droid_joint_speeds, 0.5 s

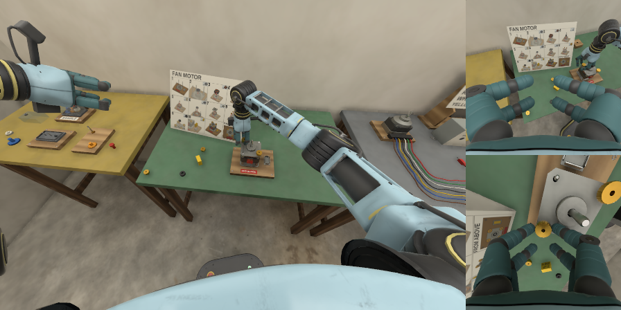R joints 66 16 -59 60 -122 97 38, 585 -126 941, 0 1 -100, -100 3 0, 23, tips 19 -20 131, 19 20 131, -19 18 131, -19 -18 131. L joints 43 48 -5 120 -107 88 -85, 523 225 1237, 67 -48 -57, -58 -82 0, 24, tips 19 20 109, 19 -20 109, -19 -20 109, -19 20 109. Torso joints 751. Base. Camera 128 -12 1443, 60 -11 -79, -17 -99 0

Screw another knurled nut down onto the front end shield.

[-0.02, -0.14, 0.22, -0.24, -0.23, 0.03, 1.74, 0.97, 0.000, 0.029, -0.010, 0.000, -0.042, -0.018, 0.000, -0.038, -0.017, 0.000, 0.038, -0.016, 0.01, 0.00, 0.00, 0.00, 0.00, 0.00, 0.00, 0.79, 0.000, 0.000, 0.000, 0.000, 0.000, 0.000, 0.000, 0.000, 0.000, 0.000, 0.000, 0.000, -0.001, 0.000, 0.000, 0.000]
